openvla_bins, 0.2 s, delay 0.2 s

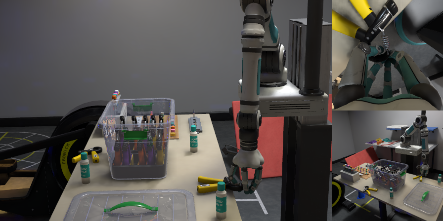R 286 272 1710, 3 96 26, 99 0 -12, 18, tips 0 -28 147, 10 -4 148, 7 9 148, -6 9 149, -9 -4 150. Base. Camera 718, -3 -97 -26

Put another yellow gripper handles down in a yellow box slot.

127 126 127 128 128 128 0 128 130 128 127 128 125 128 128 126 128 127 126 130 128 127 128 128 128
